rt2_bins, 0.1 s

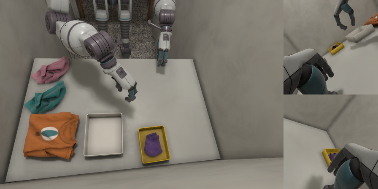R 726 8 162, 12 -2 -99, 74 67 8, 37, tips 22 29 153, 30 87 155, 6 87 155. L 488 251 74, 37 -4 -93, -92 10 -37, 42, tips 21 -27 153, 30 -89 155, 6 -89 155. Base. Camera 1035 -42 822, -40 18 -90, 14 98 13

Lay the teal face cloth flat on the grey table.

0 121 116 129 130 126 115 177 128 128 128 128 128 128 128 128 128 128 128 128 128 128 128 166 128 128 128 128 128 128 128 128 128 128 128 128
